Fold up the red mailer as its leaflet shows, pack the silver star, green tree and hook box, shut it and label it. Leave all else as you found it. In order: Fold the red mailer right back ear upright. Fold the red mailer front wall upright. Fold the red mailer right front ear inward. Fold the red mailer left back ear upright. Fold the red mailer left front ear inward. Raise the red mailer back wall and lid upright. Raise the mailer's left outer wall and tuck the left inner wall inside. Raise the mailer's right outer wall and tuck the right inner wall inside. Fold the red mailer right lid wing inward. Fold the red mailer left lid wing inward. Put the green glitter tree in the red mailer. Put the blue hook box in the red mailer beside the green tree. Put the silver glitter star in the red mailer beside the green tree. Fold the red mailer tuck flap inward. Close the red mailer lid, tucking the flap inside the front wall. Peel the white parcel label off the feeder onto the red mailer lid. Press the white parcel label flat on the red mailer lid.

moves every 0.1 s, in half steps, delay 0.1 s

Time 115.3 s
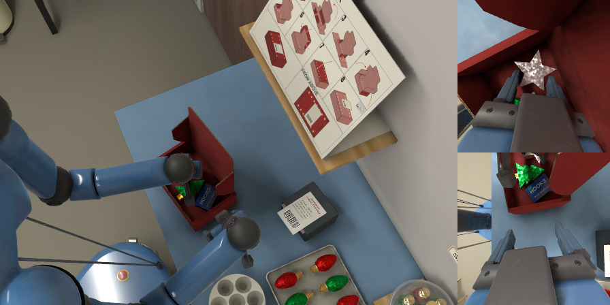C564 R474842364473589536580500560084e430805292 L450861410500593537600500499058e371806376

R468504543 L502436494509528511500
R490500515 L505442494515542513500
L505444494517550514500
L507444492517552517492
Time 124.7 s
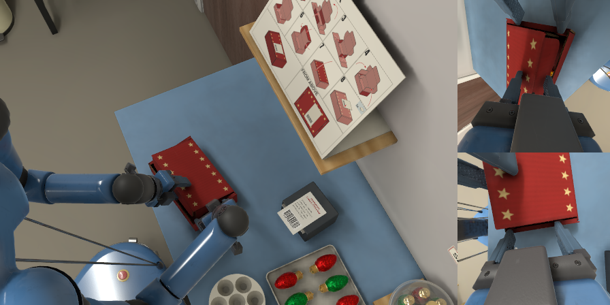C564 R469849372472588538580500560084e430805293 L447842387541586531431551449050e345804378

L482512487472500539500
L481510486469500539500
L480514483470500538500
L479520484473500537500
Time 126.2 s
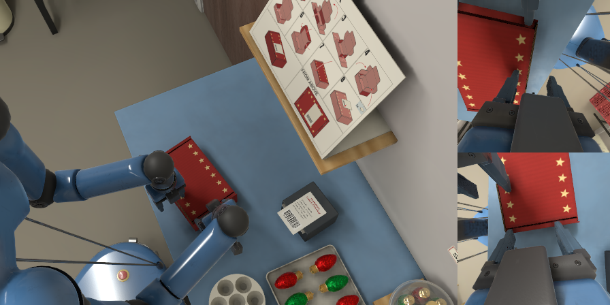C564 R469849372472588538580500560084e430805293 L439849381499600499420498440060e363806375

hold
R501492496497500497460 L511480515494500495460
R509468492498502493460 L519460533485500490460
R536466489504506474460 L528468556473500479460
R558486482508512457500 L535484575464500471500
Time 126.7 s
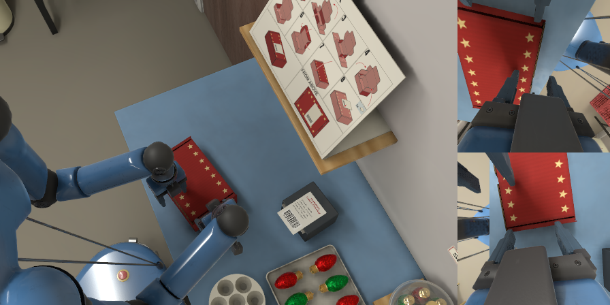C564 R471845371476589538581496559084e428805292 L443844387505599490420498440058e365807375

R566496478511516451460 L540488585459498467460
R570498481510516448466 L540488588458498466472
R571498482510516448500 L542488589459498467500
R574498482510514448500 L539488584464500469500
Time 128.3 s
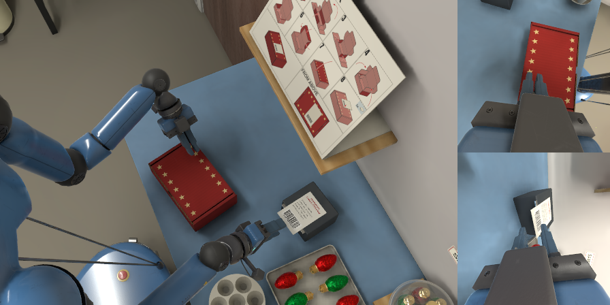C564 R516845361572550548542413528030e415806279 L456839415538577448420500440008e378805388

R502502501 L500500500
R502502501 L498500499
hold
R501500498 L498498499
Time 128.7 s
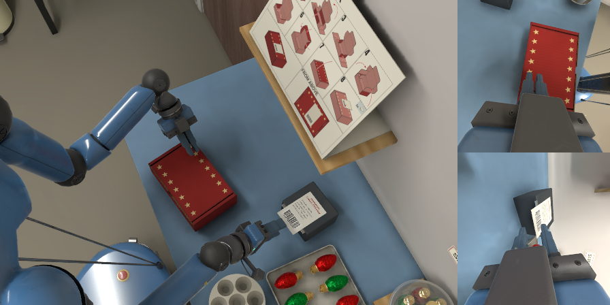C564 R516845361572550548542414528030e415806279 L456839415538577448420499440008e378805388

L498498499
R500500500
R505502504
R518506513
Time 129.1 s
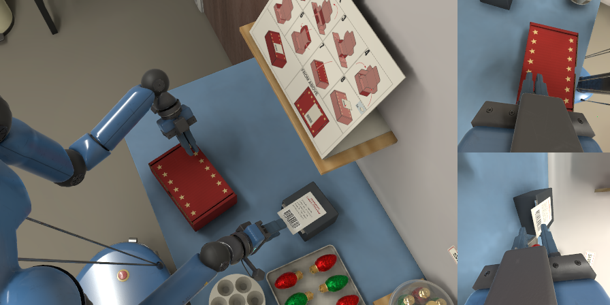C564 R516846361572550548542414528030e416806279 L455839414538577448420500440008e378805388

R528510519
R530510521
R525508517
hold
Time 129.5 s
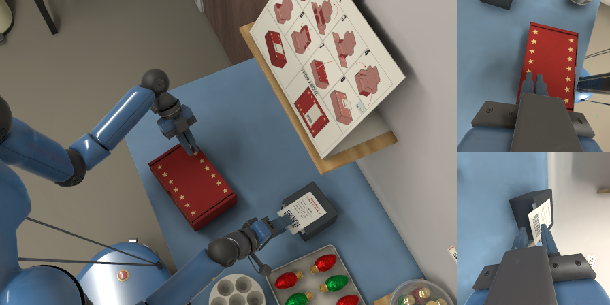C564 R522847365572550548542413528030e422806284 L455839414538577448420500440008e378805388

hold
R498498499500500500470
hold
hold
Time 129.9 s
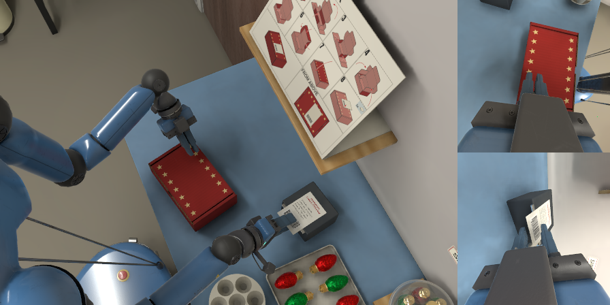C564 R523848366572550548542414528030e422806285 L455839414538577448420500440008e378805388

hold
hold
hold
R500512500
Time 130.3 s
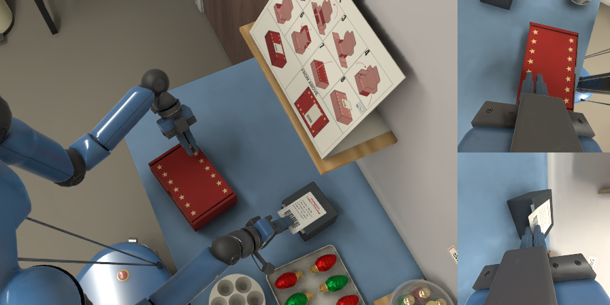C564 R523845366573548549540412526000e422806284 L455839414538577449420500440008e378805388

R497506497
R495484496
R490456494
R488434492
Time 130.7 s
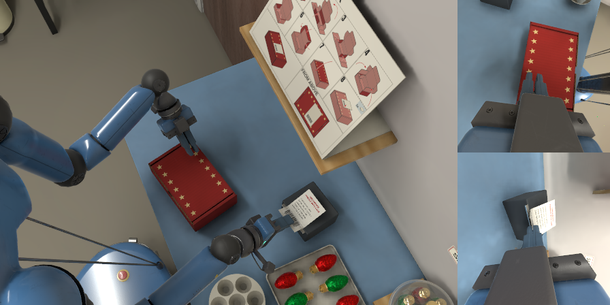C564 R523842365572550548542413527000e420807283 L456839415538577448420499440008e378805388

R487428491
R488428492
R493454496
R500486500
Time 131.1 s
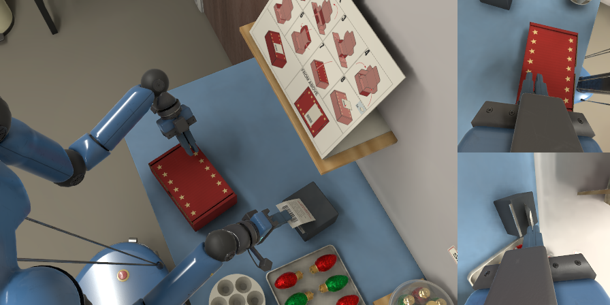C564 R520827364572550548542413528000e419807282 L455839414538577449420500440008e378805388

hold
hold
hold
B493503500
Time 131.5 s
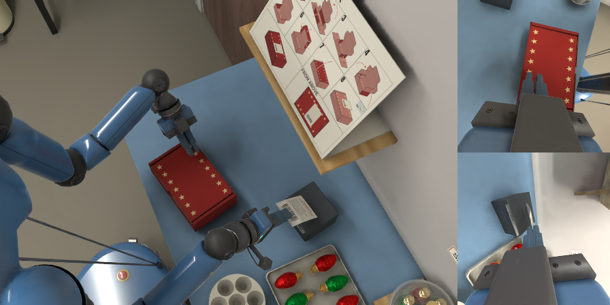C564 R520827364572550548542414528000e419807282 L456839414538577448420500440008e378805388

B480508500
B468513500
B466515500
B472512500
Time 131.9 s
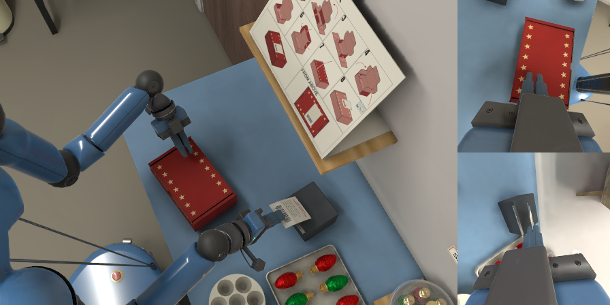C564 R511827363572551548542414528000e407807281 L446839413538577448420499440008e365805387

B486506500
hold
hold
hold
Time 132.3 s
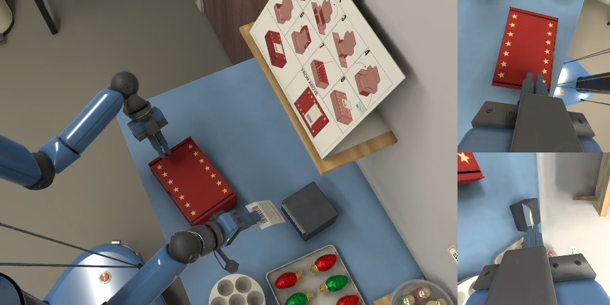C564 R502826362572550548541413528000e402807280 L438839413539577449420500440008e361805386

hold
hold
hold
hold
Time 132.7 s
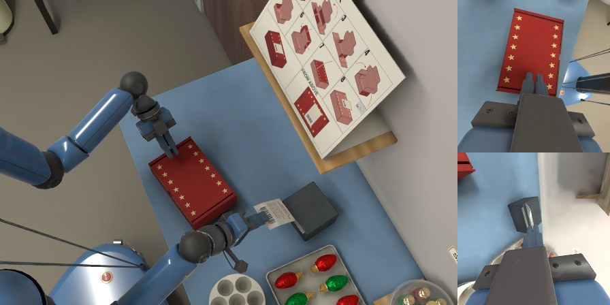C564 R504826362572550548542414528000e403807280 L439839413538577448420500440008e362805386

hold
L507502501500500500500
R502502501
R466496518499498502500 L508500499500500500500
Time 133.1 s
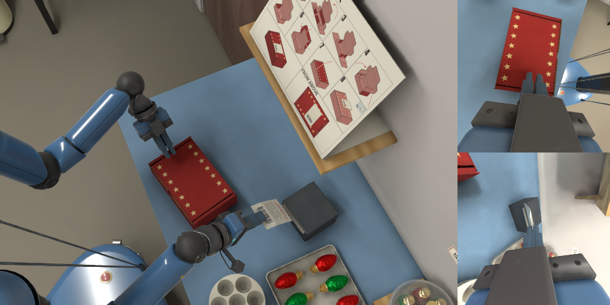C564 R504827362572550548542414528000e403807280 L440839413538577448420500440008e362805386

R426492539497496503500 L518498500
R409492551497496503500 L526498501
R407494552 L530500502
R409496553497496503500 L533500502
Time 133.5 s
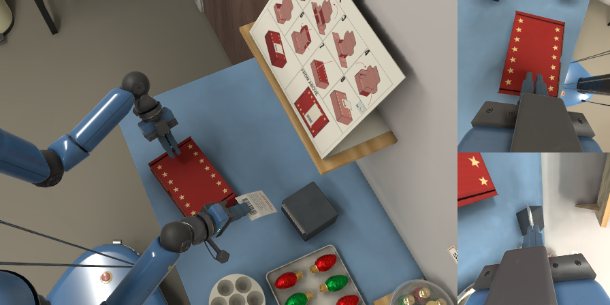C564 R488825371570552548543415530000e401807278 L444839413538577448420500440008e365804389

R410496552 L533500502
R410494552497496503500 L531500501
R407496552497496503500 L530500499
R406502551499498504500 L528498501
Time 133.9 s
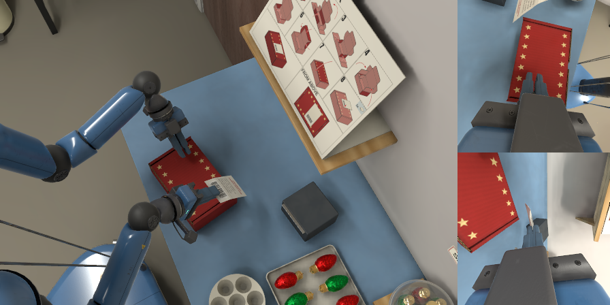C564 R468824382568555549544416533000e402807280 L451839413538577448420499440008e370802391

R410508549498498506500 L527498502
R441508531 L520500501
R480504511
hold
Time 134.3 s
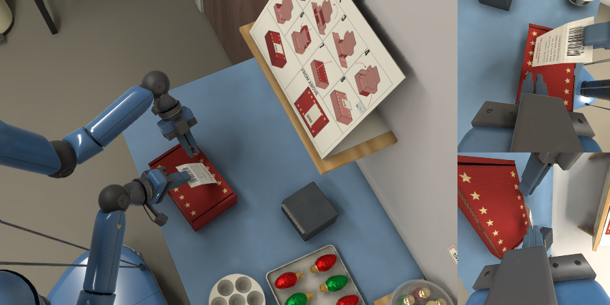C564 R452826391566557549545418534000e403806284 L456839413538577448420499440008e373801393

hold
L500498500
hold
R499498502
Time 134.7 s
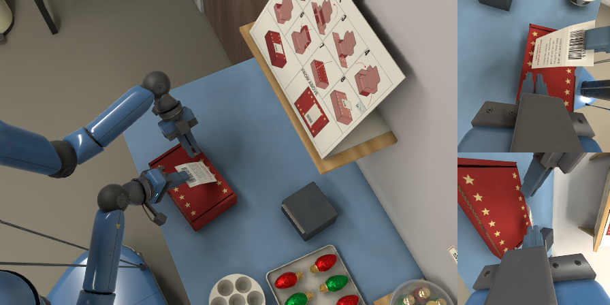C564 R452826390566557549546418534000e403806284 L456839413538577448420500440008e373801393

L499498502
hold
hold
R494526498
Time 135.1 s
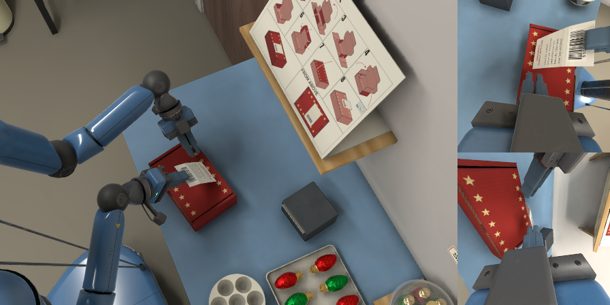C564 R452826391566557549546418534000e403806284 L456839413538577448420500440008e372801393

R490552496 L501502496
R488562492 L516510479
R487560491 L528520461
R487560491 L528526458
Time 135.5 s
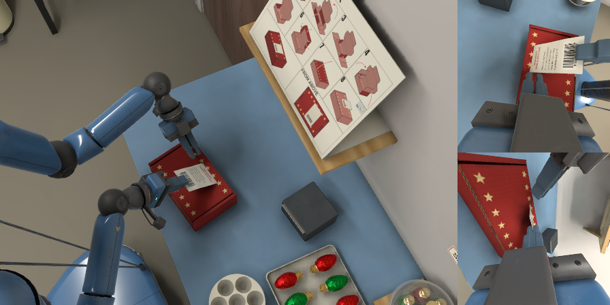C564 R450837390566557549546418534000e402807281 L459841410538577448420500440008e373802391

R489556491 L524530466
R494534492 L516532479
L506532490
R497502500 L501524496
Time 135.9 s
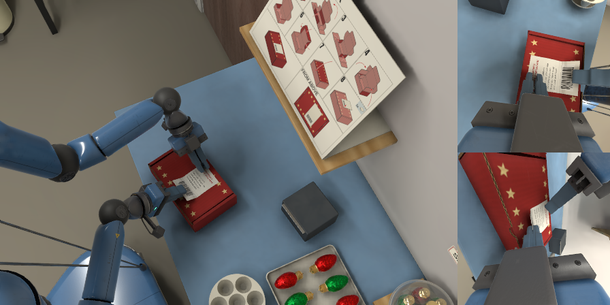C564 R448846388566556549545417534000e402806280 L463846404539576448420500440008e374801390

hold
L503524497
hold
R499502502497498503514
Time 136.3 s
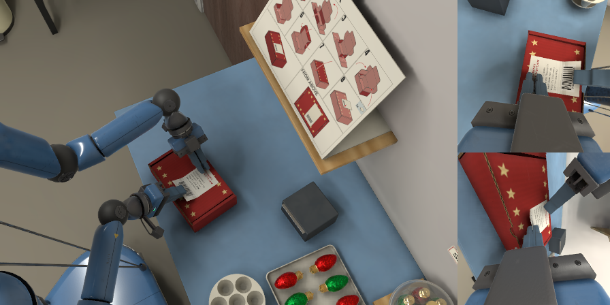C564 R448846388567556549545417533000e402806280 L463846404539576448420501440008e374801390

R499498502
R497496500
R497494500
R494490498
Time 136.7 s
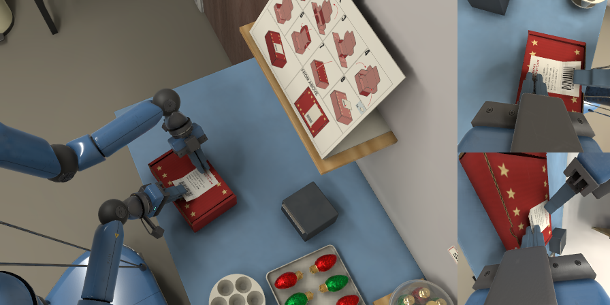C564 R448845388566557549546418534014e402807280 L463846404539576448420500440008e374802390

R485486487
R480486480499500502486
R502482486496500507500
R530480496491498513500
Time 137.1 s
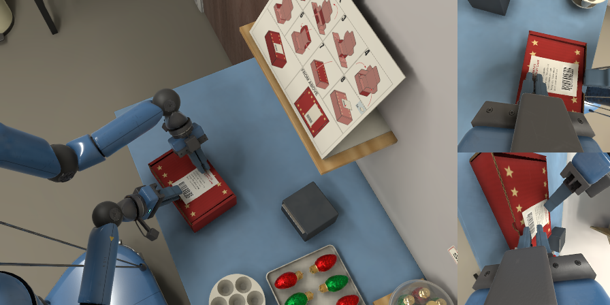C564 R444842384565558549547419535012e402806276 L463846404539576448420501440008e374801390

R552492516491500511500
R562508535
R561518542
R554522539
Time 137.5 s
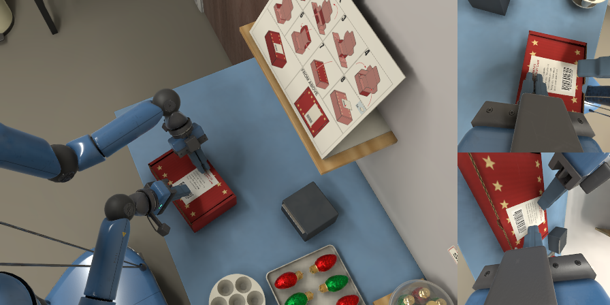C564 R455841389562564546551423538000e403806285 L463846404539576449420501440008e374802390

R539530528
R522536517
R510526506
R502510501
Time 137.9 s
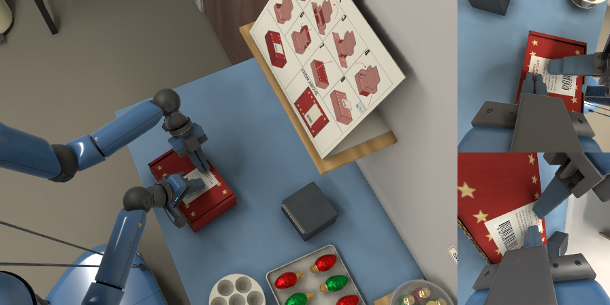C564 R462847394562564546551423538000e405806290 L463846404539576449420501440008e374801390

R489510498
R476510495
R468512494
R467512492
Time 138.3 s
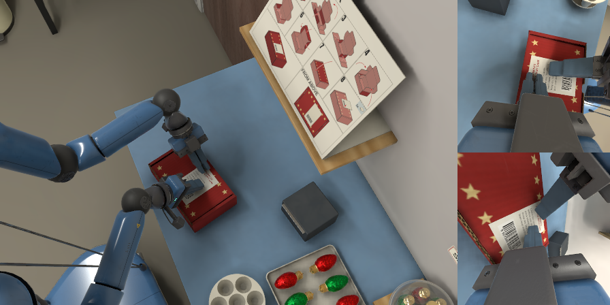C564 R459847393563562546550422537000e404806288 L463846404539576449420501440008e374802390

R468512488
R469512484
R470512482
R472512481
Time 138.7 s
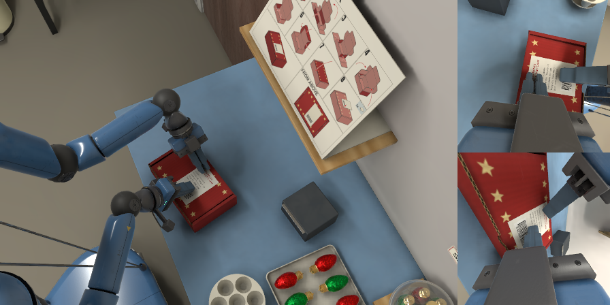C564 R452847391563562546550422537000e403806285 L463846404539576448420501440008e374802390

R472512481
R474508481497498503540 L501520498
R487488481496498505540 L499502502
R503466481496500505540 L495478506500498503540
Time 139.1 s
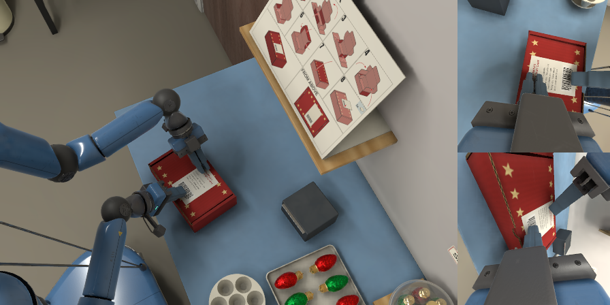C564 R447847387562563547550422538000e402807280 L463846404539576448420500440008e374802390

R518448473499500502540 L486456519500500500540
R522444456500500500540 L475448532500500500540
R523442446500502500540 L466446542500500500540
R526442446500500500540 L460448550500500500540
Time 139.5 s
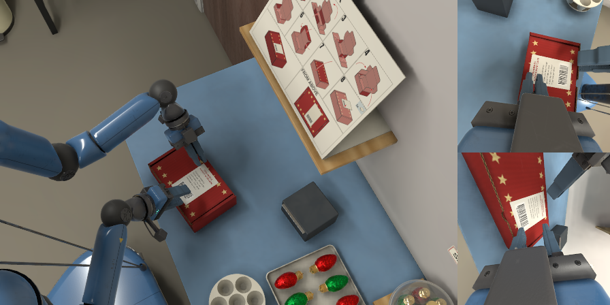C564 R451836379561564546551423539051e401806273 L459837409539577449420500440022e373802392

R527444447500500500536 L459450554500500500540
R526450451 L464454551500500500540
R515470471 L478472531500500500540
R505490491 L492492509
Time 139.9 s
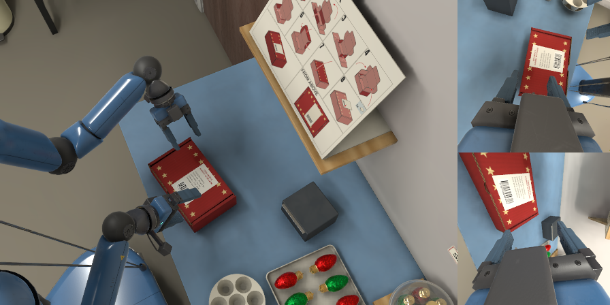C564 R456824368561564546552423539094e398806267 L451827420539577449420500439075e372801396

hold
hold
hold
hold
hold
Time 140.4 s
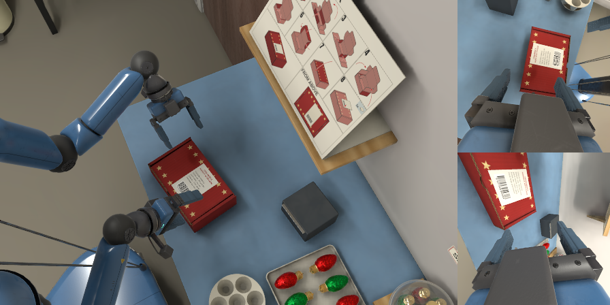C564 R457824368561564546551423539094e398806267 L451826420539577449420500440093e372801396

hold
hold
L500502500
hold
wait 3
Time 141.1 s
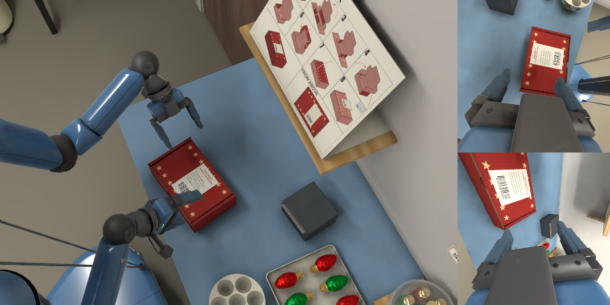C564 R457824368561564546551423539094e398806267 L451827420539577449420500440093e372801396

hold
hold
hold
hold
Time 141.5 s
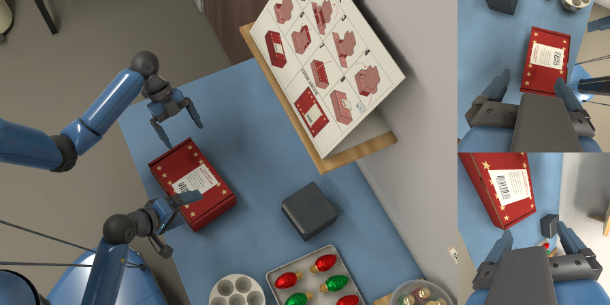C564 R457824368561564546551423539094e398806267 L451827420539577449420500440093e372801396

hold
hold
hold
hold
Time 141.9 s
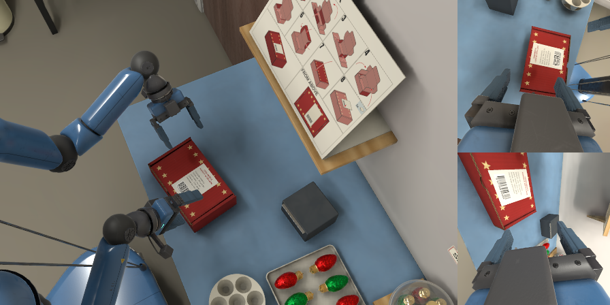C564 R457824368561564546551423539094e398806267 L451827420539577449420500440093e372801396

done
